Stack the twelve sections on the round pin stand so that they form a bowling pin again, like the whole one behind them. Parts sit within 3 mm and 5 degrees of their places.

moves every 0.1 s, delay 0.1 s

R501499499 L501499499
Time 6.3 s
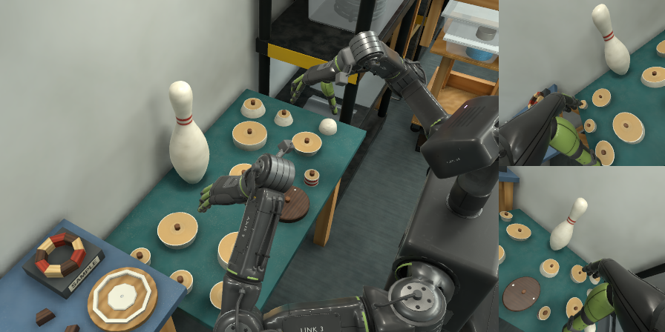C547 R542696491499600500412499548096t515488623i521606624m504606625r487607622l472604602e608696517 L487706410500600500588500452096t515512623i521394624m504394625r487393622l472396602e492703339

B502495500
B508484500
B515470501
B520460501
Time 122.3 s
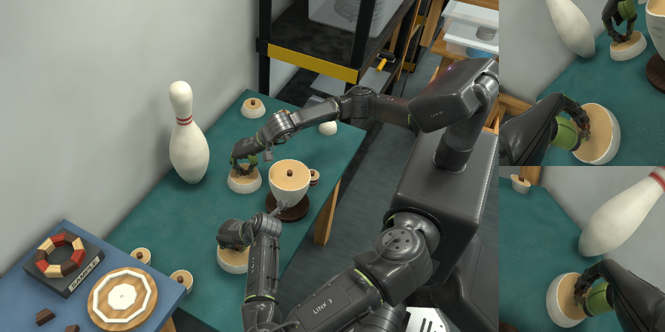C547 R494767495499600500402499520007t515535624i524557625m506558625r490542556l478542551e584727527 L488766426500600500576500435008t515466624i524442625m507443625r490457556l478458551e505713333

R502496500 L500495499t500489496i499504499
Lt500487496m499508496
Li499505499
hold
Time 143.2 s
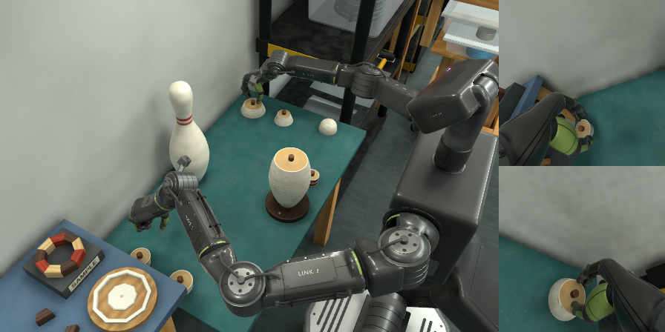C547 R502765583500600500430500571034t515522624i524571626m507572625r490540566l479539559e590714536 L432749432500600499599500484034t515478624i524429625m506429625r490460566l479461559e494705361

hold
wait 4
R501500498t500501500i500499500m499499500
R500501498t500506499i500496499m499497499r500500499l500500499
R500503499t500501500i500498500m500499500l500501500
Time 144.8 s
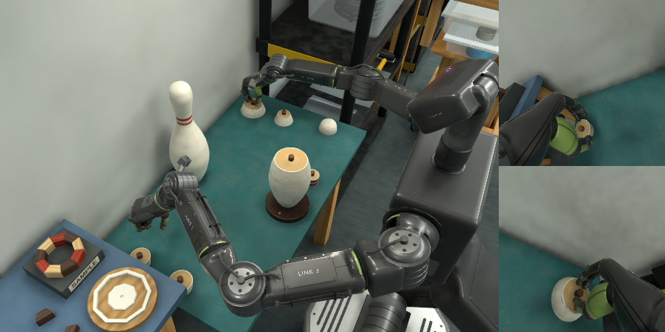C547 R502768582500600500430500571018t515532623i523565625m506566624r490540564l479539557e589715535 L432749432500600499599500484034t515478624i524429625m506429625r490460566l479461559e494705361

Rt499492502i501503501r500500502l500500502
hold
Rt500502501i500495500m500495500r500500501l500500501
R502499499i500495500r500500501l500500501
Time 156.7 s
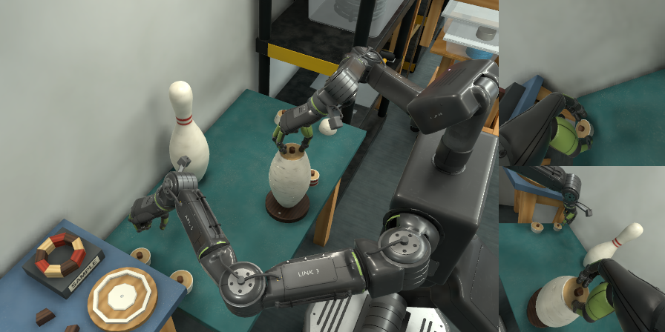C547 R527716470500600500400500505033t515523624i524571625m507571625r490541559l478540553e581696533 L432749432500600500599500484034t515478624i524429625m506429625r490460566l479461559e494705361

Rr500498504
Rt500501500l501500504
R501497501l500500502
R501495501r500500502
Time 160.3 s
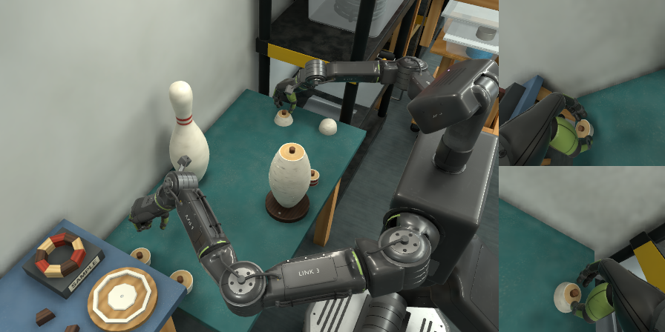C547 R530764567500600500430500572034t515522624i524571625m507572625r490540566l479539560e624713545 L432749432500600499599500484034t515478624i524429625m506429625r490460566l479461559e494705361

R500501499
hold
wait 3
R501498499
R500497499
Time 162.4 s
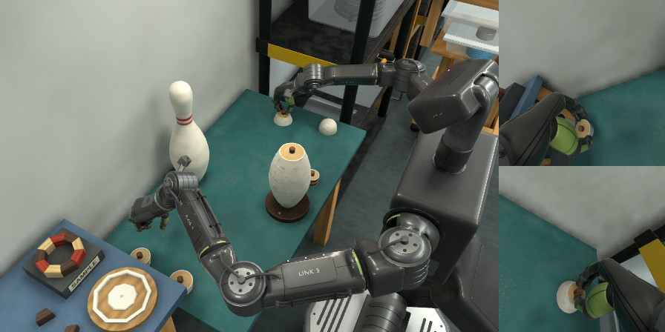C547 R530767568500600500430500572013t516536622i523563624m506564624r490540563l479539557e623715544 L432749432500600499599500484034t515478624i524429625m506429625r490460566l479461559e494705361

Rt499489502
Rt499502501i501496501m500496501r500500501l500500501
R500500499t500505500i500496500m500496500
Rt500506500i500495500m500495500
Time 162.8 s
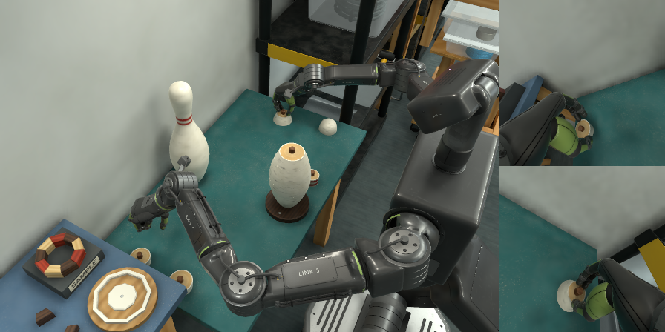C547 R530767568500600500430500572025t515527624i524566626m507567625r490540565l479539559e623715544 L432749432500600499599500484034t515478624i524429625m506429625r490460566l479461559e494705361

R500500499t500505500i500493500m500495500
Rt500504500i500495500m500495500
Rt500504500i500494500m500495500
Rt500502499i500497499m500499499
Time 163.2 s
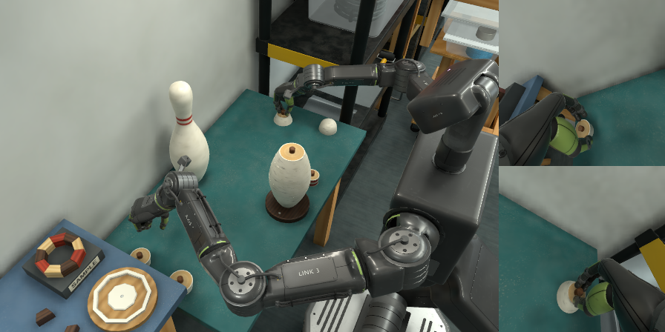C547 R530768568500600500430500572011t515534625i524559626m507560626r490540566l478539559e623715544 L432749432500600499599500484034t515478624i524429625m506429625r490460566l479461559e494705361

Rt501507497i499496498m500497498r500500499l500500499
Rt501512496i499494498m499495498r500500497l501500497
Rt501513496m499494498
Ri499494498r500500497
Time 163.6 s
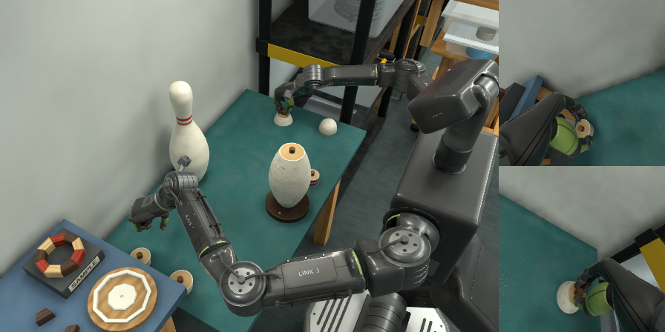C547 R530768568500600500430500572008t515535624i524557625m506559625r490540564l479539558e623715544 L432749432500600499599500484034t515478624i524429625m506429625r490460566l479461559e494705361

Rt501512496r500500497l501500498
Rl500500498
Ri498494498r500500497l500500498
Rr500500497l500500498
hold
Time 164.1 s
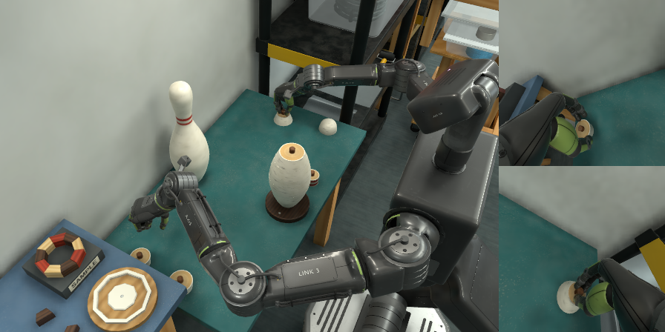C547 R530768568500600500430500572007t515536624i524557625m506559625r490540560l479539555e623715544 L432749432500600499599500484034t515478624i524429625m506429625r490460566l479461559e494705361

Rr500501498l500501498
hold
hold
R500497500r500501499l500501499
R500495499
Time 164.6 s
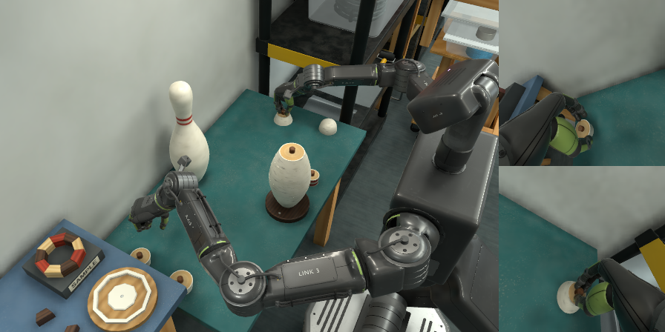C547 R530768568500600500430500572007t515536624i524557625m506559625r490541558l479540552e623715544 L432749432500600499599500484034t515478624i524429625m506429625r490460566l479461559e494705361

R500492498
R500489498m500494497r499501499l500501499
R500486498
R500483496
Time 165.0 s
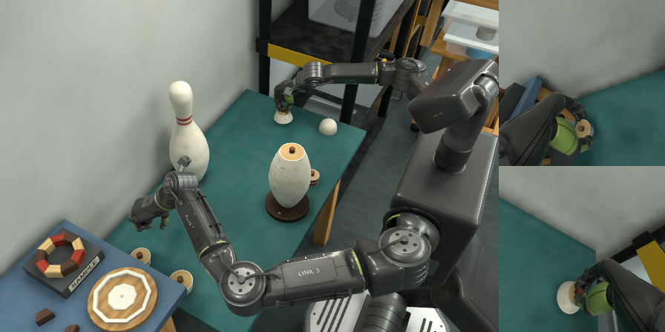C547 R529765568500600500430500572007t515536624i524558626m506559625r490542556l478542551e623714544 L432749432500600499599500484034t515478624i524429625m506429625r490460566l479461559e494705361

R500479494
R500477491500498500500
R500476487500496500500
R500475483500495500500
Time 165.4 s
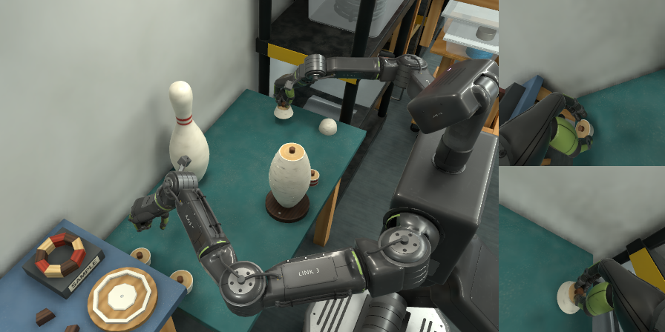C547 R529756565500600500429500570007t515536624i524558626m506559625r490542556l478542551e623712545 L432749432500600499599500484034t515478624i524429625m506429625r490460566l479461559e494705361

R500475479500495500500
R501475476500494500500
R501476475500493500500
R501475475500493500500
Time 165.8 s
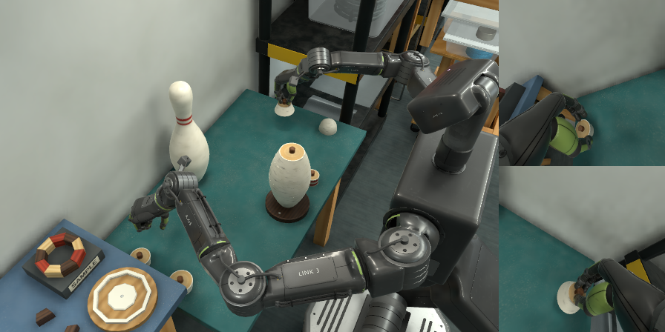C547 R529745555500600500423499564007t515536624i524558626m506559625r490542556l478542551e623709545 L432749432500600499599500484034t515478624i524429625m506429625r490460566l479461559e494705361

R501475475500493500500
R500474475499493500500
R500474476499493499500
R501474476500494499500
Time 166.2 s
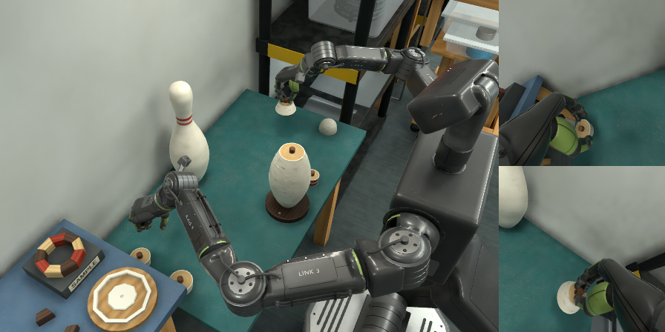C547 R529735545500600500417500555007t515536624i524558626m506559625r490542556l478542551e622706546 L432749432500600499599500484034t515478624i524429625m506429625r490460566l479461559e494705361

R501474475500494500500
R501474475500493500500
R501473476500493500500
R500473474500493500500t500511497i499493498r500501500
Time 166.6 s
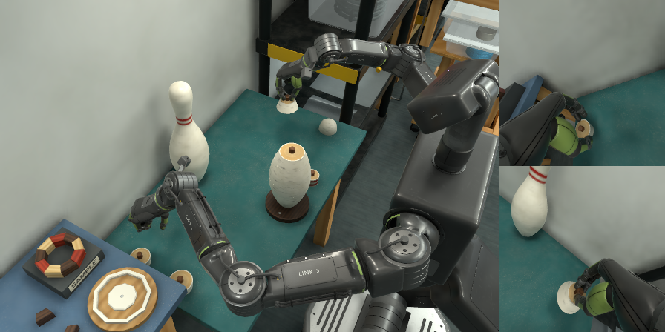C547 R529724534500600500412500547007t515536624i524558626m506559625r490542556l478542551e619703546 L432749432500600499599500484034t515478624i524429625m506429625r490460566l479461559e494705361

R499475473500493500500
R499476474500493500500
R499476476499493500500
R500476475499493500500
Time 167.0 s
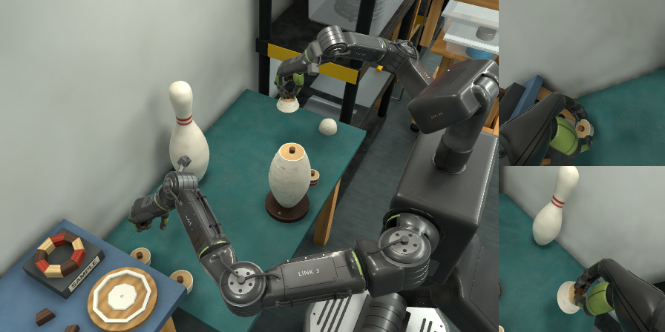C547 R528713523500600500407500537007t515536624i524557626m506559625r490543556l478542551e613699546 L432749432500600499599500484034t515478624i524429625m506429625r490460566l479461559e494705361

R501477473500494500500
R501478472500494500500
R501479472500493500500
R502483470500493500500
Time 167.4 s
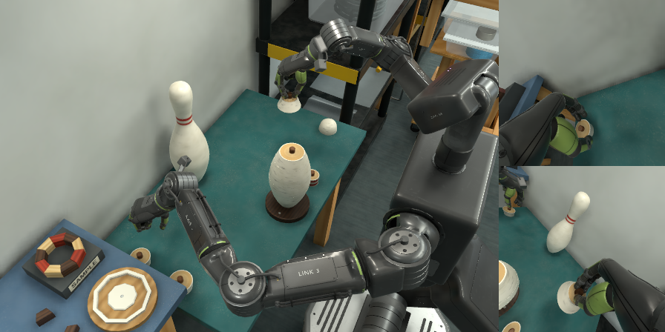C547 R528703511500600500404500527007t515536624i524557626m506559625r490543556l478542551e605694544 L432749432500600499599500484034t515478624i524429625m506429625r490460566l479461559e494705361

R502487469500493500500
R501493467500494500500
R500497466499494500500
R500500468499494500500
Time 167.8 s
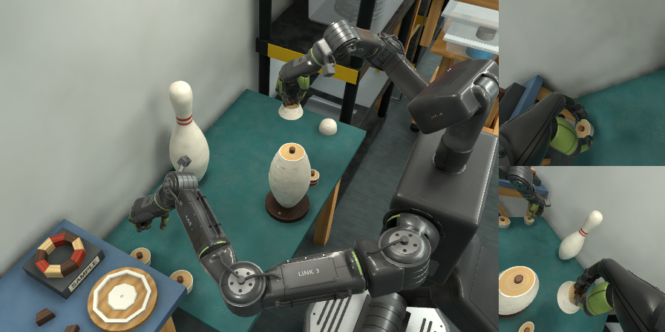C547 R528699497499600500402499518007t514536624i524557626m506559625r490543556l478542551e597690541 L432749432500600499599500484034t515478624i524429625m506429625r490460566l479461559e494705361

R500500470500494500500
R500500471500494500500
R501499473500495500500
R501499476500496500500
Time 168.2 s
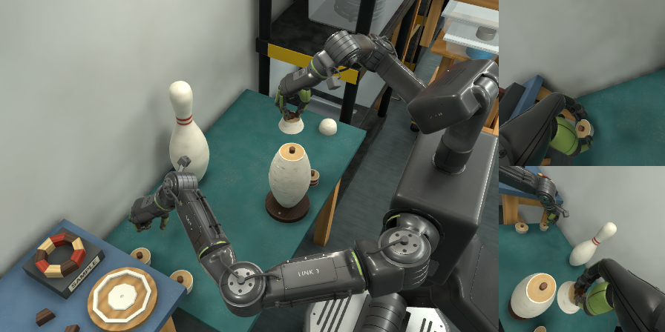C547 R527699484500600500400500509007t514536624i524557626m506559625r490543556l478542551e589689538 L432749432500600499599500484034t515478624i524429625m506429625r490460566l479461559e494705361

R501499480499497500500
R501499482
R501500483e493490494
R501501484
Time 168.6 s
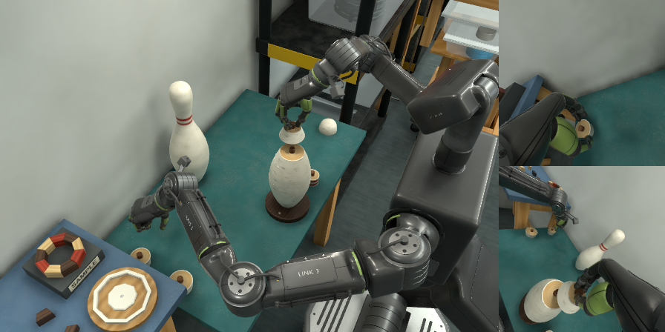C547 R527700475500600499400500505007t514536624i524557626m506559625r490543556l478542551e583687534 L432749432500600499599500484034t515478624i524429625m506429625r490460566l479461559e494705361

R501502487t501512496i498493497m501495498e496490495
R501503491
R501504494
R502504497
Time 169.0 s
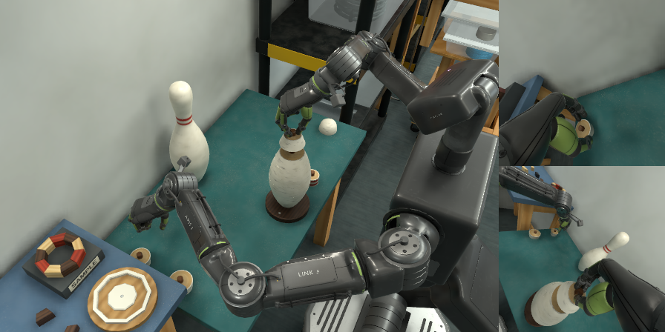C547 R527701470500600499400500505007t514536624i524557625m507559625r490543556l478542551e582683533 L432749432500600500599500484034t515478624i524429625m506429625r490460566l479461559e494705361

R502502498
R502501499
hold
hold
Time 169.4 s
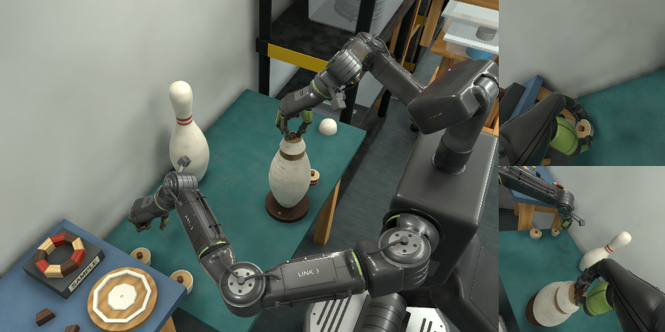C547 R527703469500600499400500505007t514536624i524557625m507559625r490543556l478542551e581684532 L432749432500600500599500484034t515478624i524429625m506429625r490460566l479461559e494705361

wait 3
R501500501
hold
R502499501
hold
Rt502512496
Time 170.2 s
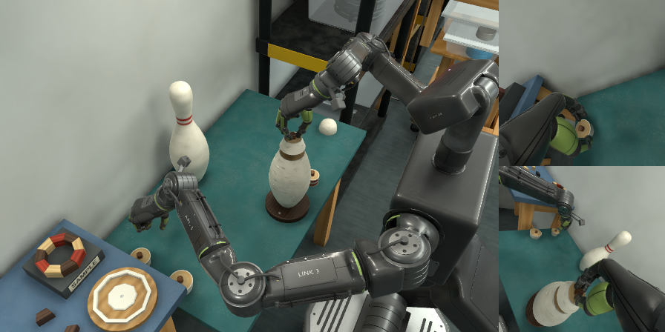C547 R527703470500600499400500505007t514536624i524557625m507559625r490543556l478542551e581684533 L432749432500600500599500484034t515478624i524429625m506429625r490460566l479461559e494705361

R501499500
R501500500
hold
R501501500
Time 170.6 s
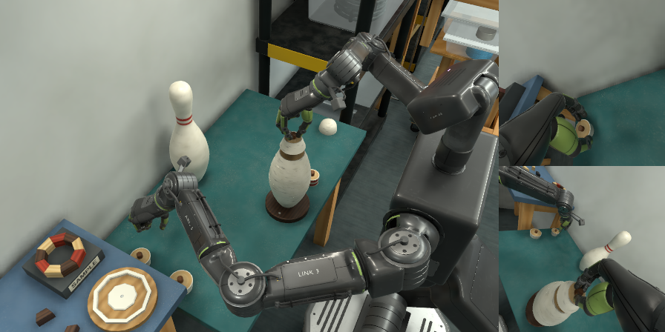C547 R527703470500600499400500505007t515536624i524557625m507559625r490543556l478542551e581684533 L432749432500600500599500484034t515478624i524429625m506429625r490460566l479461559e494705361

R501501500
R501502500
R502502501
R502502501
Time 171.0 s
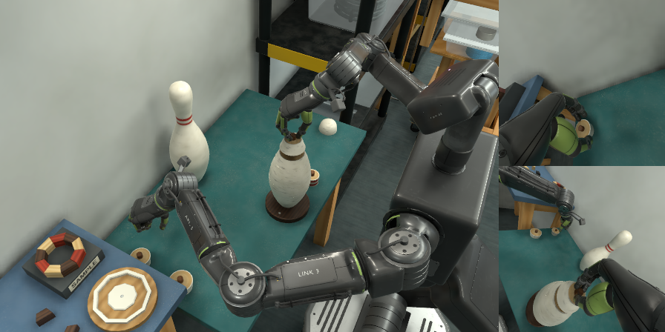C547 R527704470500600499400500505007t515536624i524557625m507559625r490543556l478542551e582685533 L432749432500600500599500484034t515478624i524429625m506429625r490460566l479461559e494705361

R502501500
R501501500
R501502500
R501503500
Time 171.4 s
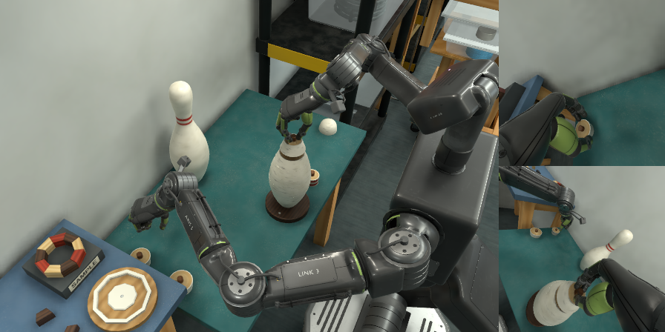C547 R527705470500600499400500505007t515536624i524557625m507559625r490543556l478542551e582686533 L432749432500600500599500484034t515478624i524429625m506429625r490460566l479461559e494705361

R501503500
R501502500
R502502500
hold
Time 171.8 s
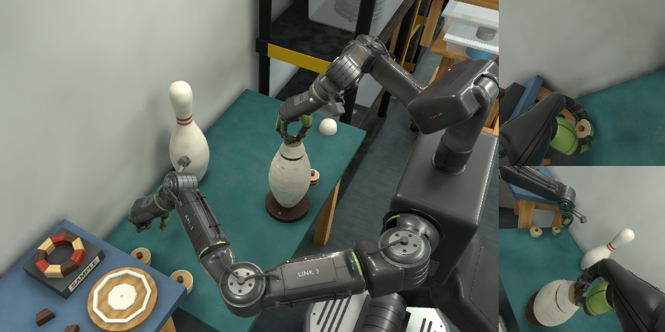C547 R527707470500600499400500505007t515536624i524557625m507559625r490543556l478542551e582686533 L432749432500600500599500484034t515478624i524429625m506429625r490460566l479461559e494705361

R501500501
R500500501
R500500500
R501500499
